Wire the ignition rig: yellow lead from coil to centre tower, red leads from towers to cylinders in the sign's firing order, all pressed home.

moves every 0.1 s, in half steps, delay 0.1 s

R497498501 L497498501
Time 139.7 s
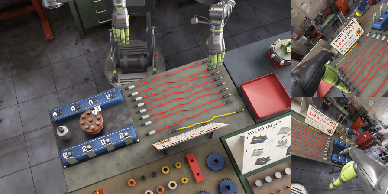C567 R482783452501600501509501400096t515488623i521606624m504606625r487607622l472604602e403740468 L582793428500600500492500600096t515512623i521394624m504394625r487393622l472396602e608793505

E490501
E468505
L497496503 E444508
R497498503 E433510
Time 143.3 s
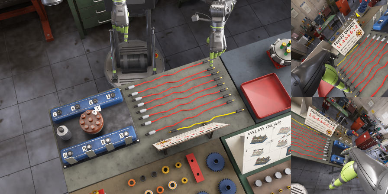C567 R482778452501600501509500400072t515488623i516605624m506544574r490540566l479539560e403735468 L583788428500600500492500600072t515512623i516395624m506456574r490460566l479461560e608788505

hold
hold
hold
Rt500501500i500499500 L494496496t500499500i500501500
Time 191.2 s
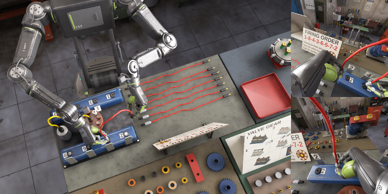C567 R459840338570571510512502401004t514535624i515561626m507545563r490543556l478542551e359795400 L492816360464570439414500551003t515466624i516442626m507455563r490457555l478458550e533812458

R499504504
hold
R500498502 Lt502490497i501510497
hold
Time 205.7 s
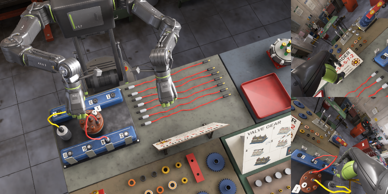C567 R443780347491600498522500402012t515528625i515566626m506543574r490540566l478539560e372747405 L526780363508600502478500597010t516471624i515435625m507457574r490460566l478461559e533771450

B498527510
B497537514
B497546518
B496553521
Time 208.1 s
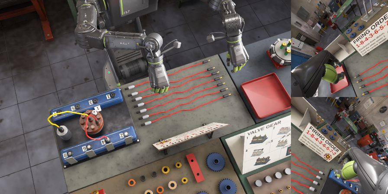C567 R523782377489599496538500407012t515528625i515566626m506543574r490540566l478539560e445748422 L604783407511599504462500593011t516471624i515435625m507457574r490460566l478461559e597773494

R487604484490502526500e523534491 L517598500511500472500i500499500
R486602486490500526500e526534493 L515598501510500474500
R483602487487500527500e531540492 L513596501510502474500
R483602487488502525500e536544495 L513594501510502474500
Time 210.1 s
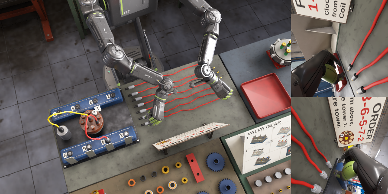C567 R512857366434571475535500406014t515526625i515568626m506543574r490540566l478539560e468785422 L618852406566571526462501593013t515473624i515433625m507457574r490460566l478461559e591802491

R499538502 L496536499
R499530502 L496530500
R499522502 L495520502500500500500
R497510503 L497508503
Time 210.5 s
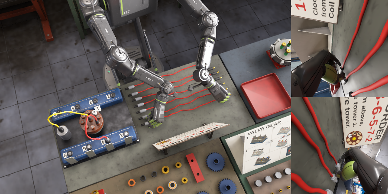C567 R513865366433571475535500406014t514526625i515567626m506543574r490540566l478539560e471792424 L618860405566570526462501593013t515473624i515434625m507457574r490460566l478461559e588807490

hold
Rt502499500 Lt501501501
hold
Rt503499500
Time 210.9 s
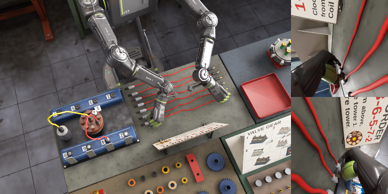C567 R513865366434570475535500406014t513526624i515568626m506543574r490540566l478539560e472793425 L618860405566570526462501593013t514473624i515433625m507457574r490460566l478461559e587807489

Rt502505500i500494500 Lt501496500i501505500
R495504502 L499502502t501495500
R495502502i501494500 L499500502
R495502502t501505500i501491499 L499500504t501495500i501507500
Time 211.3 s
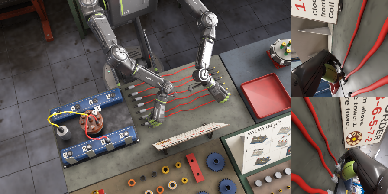C567 R513865366434570475535500406010t514529624i515566626m506543574r490540566l478539560e472793425 L618860405566570526463501593009t514470624i515435626m507457574r490460566l478461559e587807489

Rt501504500i501491499 Lt501495500
Rt501504500i501491499 Li501507500
Rt501504500i501492499 Lt500495500i501509499
Rt501503499i501493498l501500499 Lt500499500i501505499
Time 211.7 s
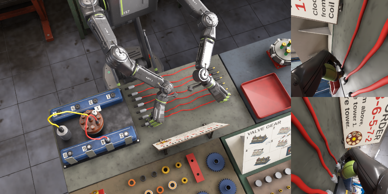C567 R513865366434571475535499406005t514533625i515562627m506543574r490540566l478539560e471793424 L618860405566570526463501593003t515466625i515438627m507457574r490460566l478461559e588807489

Rt501507498i502490497m500500498r500501498l501501498 Lt500495498i501509497m500500499r500500499
Rt501510496i502487495m500500497r500500497l501500497 Lt501490496i502512495m500500497r500500497l501499498
Ri502488496r500500497l501500497 Lt501489496i502513496
R493496506503500497500t502513496i503484495m500500497r500500497l501500497 L496492505501500503500t501487495i502514495m500500497r500500497l501499497
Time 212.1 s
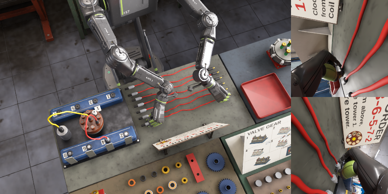C567 R513865366434570475535499406003t514534624i515561626m507543572r490540564l479539558e471793424 L618860405566570526462501593002t515465624i516440626m507457572r490460564l479461558e588807489

R485458516507500488500t502519494i504478492m500500497r500500497 L484454513495500513500t502480493i504521492m500500497r500500497
R475416525512500475500t503522492i505475490m500500497r500500497l500500498 L473410520488500525500t502481493m500500497r500500497l500500498e547458535
R473394532515498467500t502521492i503478491m500500497r500500497l500500498 L467390526485498533500t502483494i503518493m500500497r500500497l500500498e549452540
R473396537516498463500t503523491i504477490m500500497l500500498 L461394528485498535500t502481493i502520492m500500497r500500497l500500498e540460537
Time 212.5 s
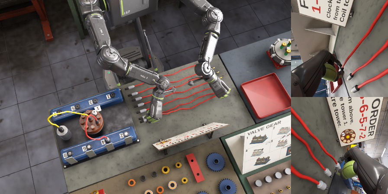C567 R510854369443579479535500406003t514534624i515559626m507543569r490540560l479539555e462785419 L614849408557579522463501593001t515464624i518441626m507456569r490460561l479460555e593803494

R476402536516498463500m500500497r500501497l500501498 L457402528484498537500t503479492i502522491m500500497l500499498e532468534
R479406533516498463500m500500497l500501498 L458404527486498537500t503478491i503523490m500500497r500499497l500499498
R481410533516498463500i499476489m500500497 L458408525486498537500t504478491m500500497l500499498
R481412533516498463500t508521492m500501498r499501499l500501499 L458410525484498537500m500499498l500499498
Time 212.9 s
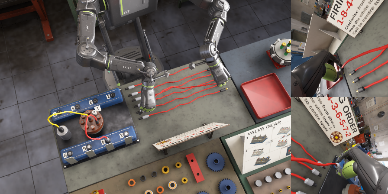C567 R507834376467593488537501407000t511536623i523558626m507543565r491541557l479540552e440772415 L604830413534593513461501592000t514464624i517441626m507456565r490460558l478459553e601795502

R482410536516498463500 L454412525484498537500
R484410537518498464500t511521492m500501499r499501499l500501499 L451412526486498535500m500499499r499499499
R488410536518498464500t511519494i501480492m500501499r500501499l500501499e437480514 L449410526486498535500e509476516
R490412537515498465500t509521492i501478490e443482515 L450414524484498537500e509478514
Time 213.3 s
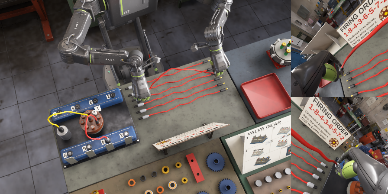C567 R504816384493600499539502408003t513534624i518559626m507545563r490542556l478541551e422767416 L593812418508600502460501592001t515464624i517441626m507455563r490459556l478458551e605791508

R492414538515498465500t507520493i501480492r500502499e449488515 L449416521484498537500r500498499
R495418536515498465500t504513496i497486495e451494516 L445420522484500537500
R496424537516498463500t505516495i494483493 L442428523485500535500t504485495i502517494
R500430539516498463500t505513496i496485494 L440436522486498535500t504487496i501514495
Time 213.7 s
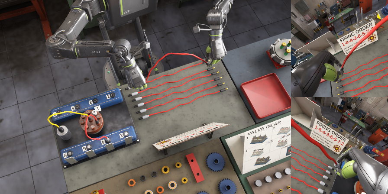C567 R504798392519598510540501409004t516534624i520559626m507545562r490543556l478542551e410764420 L581795422481598489459502591001t515464624i517441626m507455563r490457556l478458551e606788511

R502440539516498463500t502512497i499488496 L436444521486498537500t504490497i501511496
R504448540515498465500i501490497 L435452518484500537500t502490497
R506454541515498465500t499513496i502489496 L433460519485500535500
R508458541515498465500t499511496 L433464519485498535500t500489497
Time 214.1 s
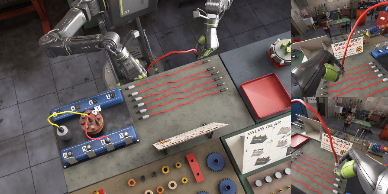C567 R506785400544587521542501409004t519534625i515560626m507545562r490543555l478542551e402766422 L566783426457588479458501591002t518465624i516441626m507455563r490457556l478458551e607789512

R508462541516498463500i502488496 L431466518484498537500
R507466537513498466500t499511497 L435470518485500533500
R505478526508498479500 L459480512492500521500
L485492505497500507500
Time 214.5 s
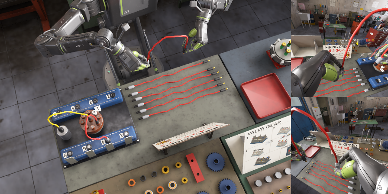C567 R508777408563572530543500410004t518533624i516560626m507545562r490543555l478542551e396770425 L552777429438572470457500590002t517465625i516441626m507455563r490457556l478458551e607793513

hold
R500500500500500500500
Rt499511496
hold
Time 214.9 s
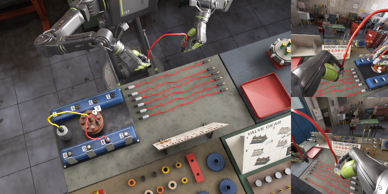C567 R508777408564571530543500410004t518533625i516560626m507545562r490543555l478542551e395770425 L551776429436571470457500590002t517465625i516441626m507455563r490457556l478458551e607793513

hold
L500498504t499489496
hold
hold
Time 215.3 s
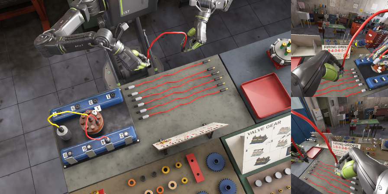C567 R508776409564571530543500410004t516533624i516560626m507545562r490543555l478542551e395770425 L551776429437571470457500590002t517465624i516441626m507455563r490457556l478458551e607793513

hold
hold
L499498502
B500500498
B500500490
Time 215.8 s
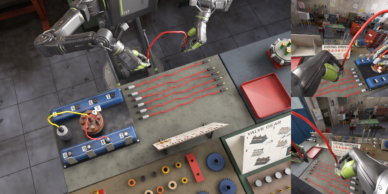C567 R508777408564571530543500410004t516533624i516560626m507545562r490543555l478542551e395770425 L551776429437571470457500590002t516465624i516441626m507455563r490457556l478458551e607793513

Rt499511497 B501501478
B502501465
B502501455
B502501446
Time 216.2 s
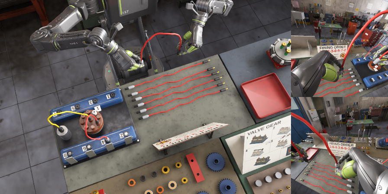C567 R500776406566571525536500407004t514533624i516560626m507545562r490543555l478542551e390770430 L544776424434571475464500593002t516465624i516441626m507455563r490457556l478458551e606793506

B502502438
B503502431
B503502425
B503502422
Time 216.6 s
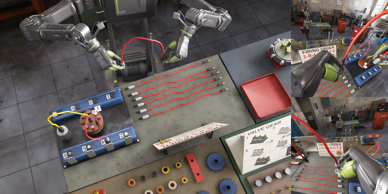C567 R478776404570571512518500402004t514533624i516560626m507545562r490543555l478542551e375770447 L524776413431571488482500598002t516465624i516441626m507455563r490457556l478458551e601793482

B503502421
B504502422
B504501423
B503501428
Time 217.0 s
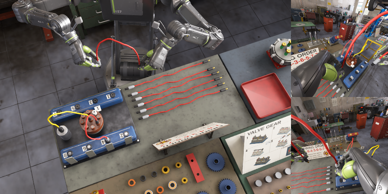C567 R450776407571571496494500400004t514533624i516560626m507545562r490543555l478542551e361770473 L498776404430571504506500600002t516465624i516441626m507455563r490457556l478458551e589793454

B502502434
B502502441
B502501450
B502501460
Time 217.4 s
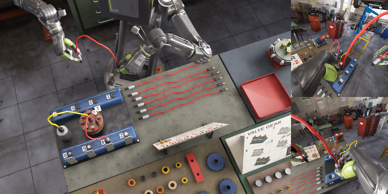C567 R429776414568571482475500403004t514533624i516560626m507545562r490543555l478542551e354770497 L475776402432571517525500597002t516465624i516441626m507455563r490457556l478458551e573793433

B501501471
B501500483
Rt502511497
hold
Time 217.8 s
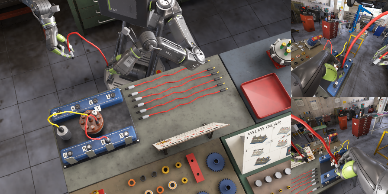C567 R421777418567571477468500405004t514533624i516560626m507545562r490543555l478542551e352770508 L466777402434571523532500595002t516465624i516441626m507455563r490457556l478458551e565793424

hold
hold
hold
hold
R495498467500494500500 L471498469500498500500
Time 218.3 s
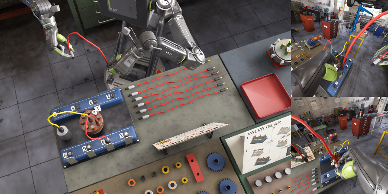C567 R421777418567571477468500405004t514533624i516560626m507545562r490543555l478542551e352770508 L466776402433571522532500595002t516465624i516441626m507455563r490457556l478458551e565793424

R487498434501488502500 L439500435500496500500
R483500416503486501500 L425502417501496497500t501488496i501512496
R483500416503486501500 L424504415499496498500t502485495i502514495
R486506421501488502500t502513496i502487496 L427506420499496498500t502483494i503516494
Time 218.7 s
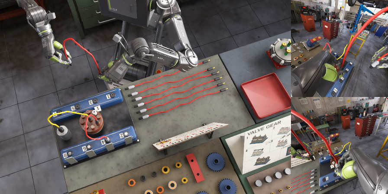C567 R419777406568571483475501403004t514533624i516560626m507545562r490543555l478542551e355771499 L456777391434572522530499595002t516465624i516441626m507455563r490457556l478458551e554792420

R487514425501488502500t502515495i502485495e534506438 L432514427500494500500t502481493i503519493
R490542437501490502500t503517495i503483494e530516448 L441530438t502479492i503521492
R492572451499492503500t503519493i504480492e520534465 L455550452498496501500t503477491i504523491
R495596474t503521492i504478491e506548484 L476566473
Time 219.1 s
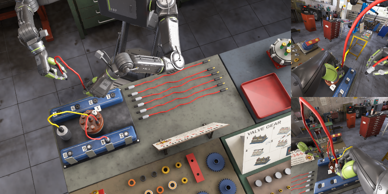C567 R416782390568572491484503401004t515534624i516560626m507545562r490543555l478542551e361773486 L441780375434572520528499596002t516465624i516441626m507455563r490457556l478458551e538791417

R499602492t502514496i502485495e498550501 L492568492e496522502
R501606502500500500500t501512497i500487496e494552507 L503570503t502481493i504520492e515538509
R501606502t501511497i501488496e499552507 L504570505t501487496i502513496
R501612502t502511497e502552504 L503578503t501490497i502511497
